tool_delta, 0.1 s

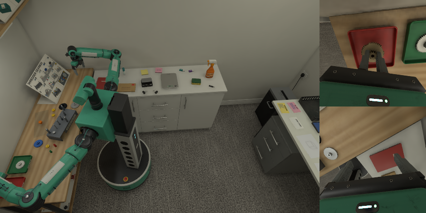R -751 1192 1361, -1 100 0, 28 0 96, 110. L -1048 1345 365, 0 100 0, 20 0 98, 18. Base. Camera 1406, 0 79 61, 100 0 0

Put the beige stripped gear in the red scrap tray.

R500500500500500500500 L501500507500500500482 B500500500
